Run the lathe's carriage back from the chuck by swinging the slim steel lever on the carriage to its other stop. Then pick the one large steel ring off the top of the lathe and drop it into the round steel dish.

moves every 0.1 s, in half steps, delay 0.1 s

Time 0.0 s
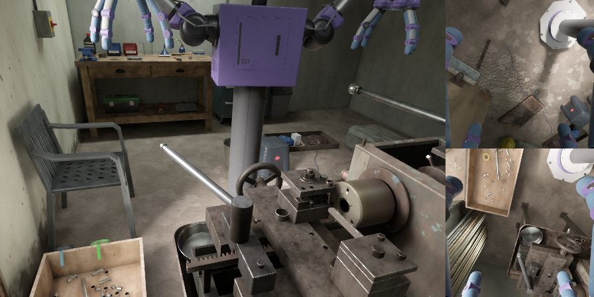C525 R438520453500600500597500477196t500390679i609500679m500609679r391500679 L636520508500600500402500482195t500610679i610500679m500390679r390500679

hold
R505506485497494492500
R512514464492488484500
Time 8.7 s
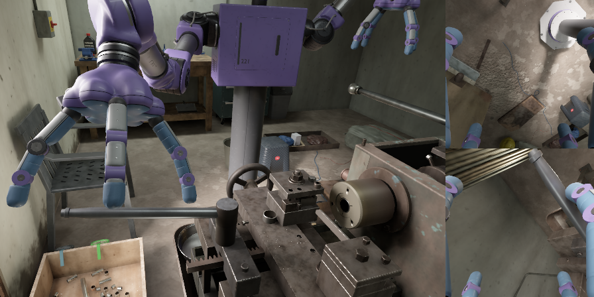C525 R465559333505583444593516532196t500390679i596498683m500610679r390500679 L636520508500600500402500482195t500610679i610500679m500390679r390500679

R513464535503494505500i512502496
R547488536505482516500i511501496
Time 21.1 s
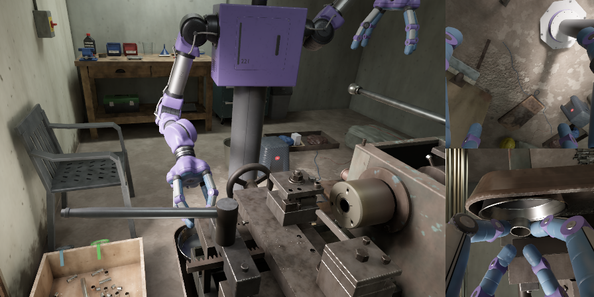C525 R489628405529559425576438480033t500469678i531503678m500521674r479500674 L636520508500600500402500482195t500610679i610500679m500390679r390500679

Rt500492500i508497500m500513503r487500503
Rt500495500i505498500m500512503r488500504
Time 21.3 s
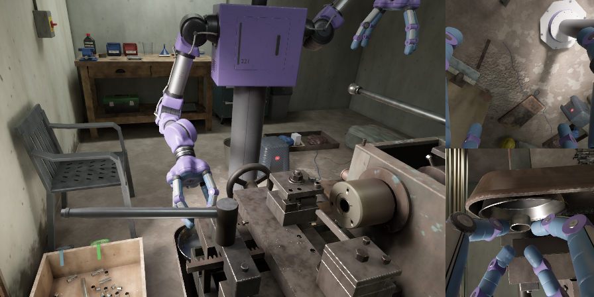C525 R489628405529559425576438480040t500466678i534503678m500525674r475500674 L636520508500600500402500482195t500610679i610500679m500390679r390500679

Ri502499501m500508503r491500504
R497486502t500500501m500505502
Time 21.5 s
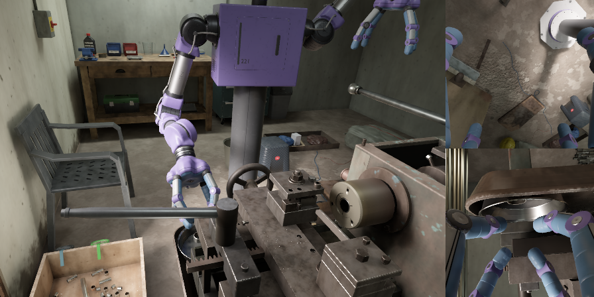C525 R489628405529559425576438480053t500461678i539501678m500534677r467500676 L636520508500600500402500482195t500610679i610500679m500390679r390500679

R491462504r497500501
R481440507i500499500
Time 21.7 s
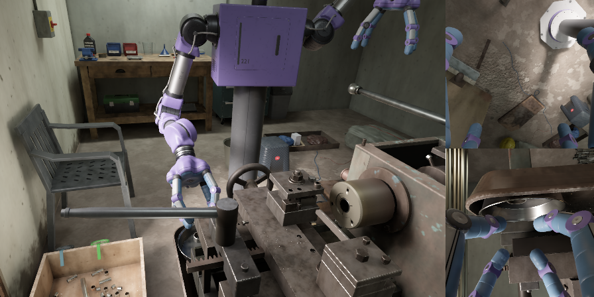C525 R489627406529559425576438480057t500461678i540501679m500537678r463500679 L636520508500600500402500482195t500610679i610500679m500390679r390500679

R471428507m500501500r499500500
R465432508
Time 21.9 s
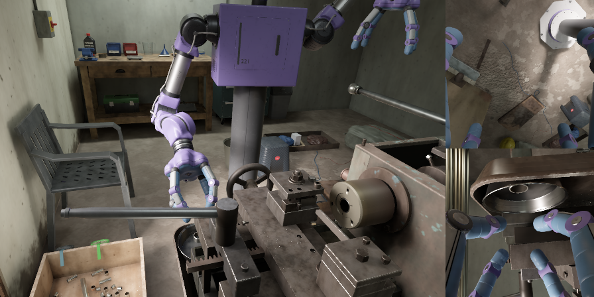C525 R487621406529559424576437480058t500461679i540501679m500538678r462500679 L636520508500600500402500482195t500610679i610500679m500390679r390500679

R465444508
R467454507
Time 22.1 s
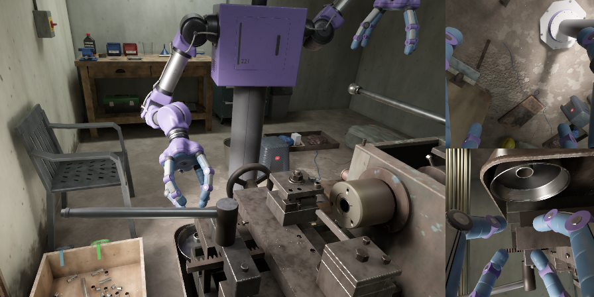C525 R483613407529559425576438480058t500461679i540500679m500539678r461500679 L636520508500600500402500482195t500610679i610500679m500390679r390500679

R467462505
R473472503
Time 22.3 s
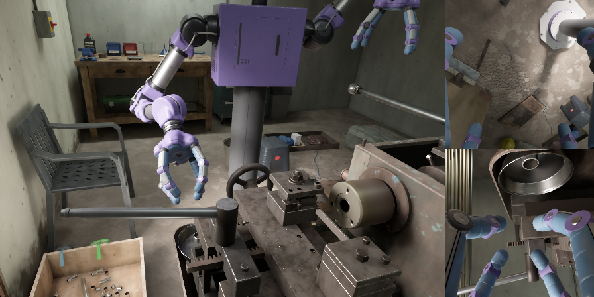C525 R480608408529559425576438480058t500461679i540500679m500539678r461500679 L636520508500600500402500482195t500610679i610500679m500390679r390500679

R481480503
R488488503
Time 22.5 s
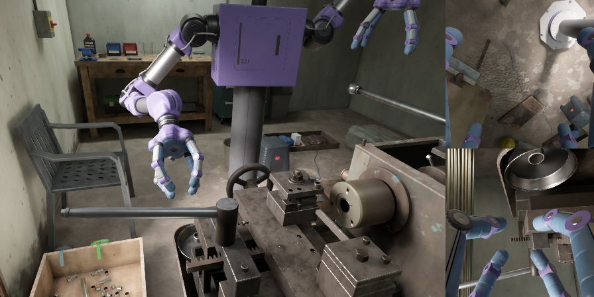C525 R476605408529559425576438480058t500461679i540500679m500539678r461500679 L636520508500600500402500482195t500610679i610500679m500390679r390500679

hold
hold
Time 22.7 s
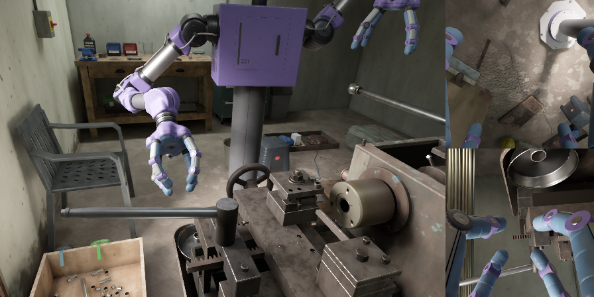C525 R475603409529559425576438480058t500461679i540500679m500539678r461500679 L636520508500600500402500482195t500610679i610500679m500390679r390500679

hold
R500500500
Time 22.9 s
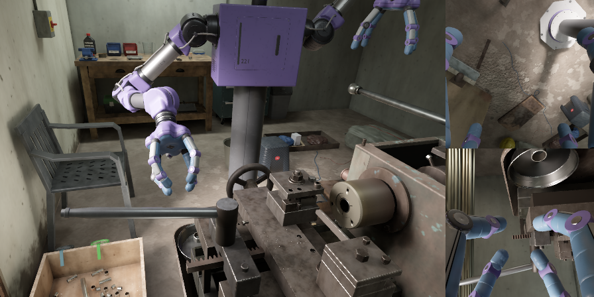C525 R475603409529559425576438480058t500461679i540500679m500539678r461500679 L636520508500600500402500482195t500610679i610500679m500390679r390500679

hold
hold
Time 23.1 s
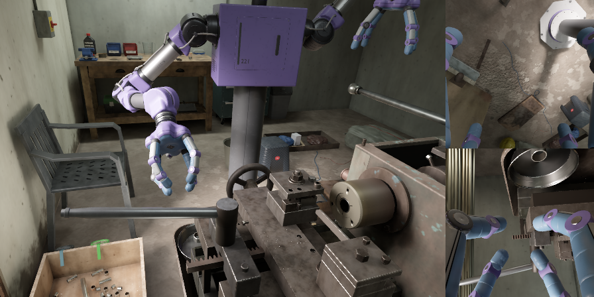C525 R475603409529559425576438480058t500461679i540500679m500539678r461500679 L636520508500600500402500482195t500610679i610500679m500390679r390500679

hold
hold
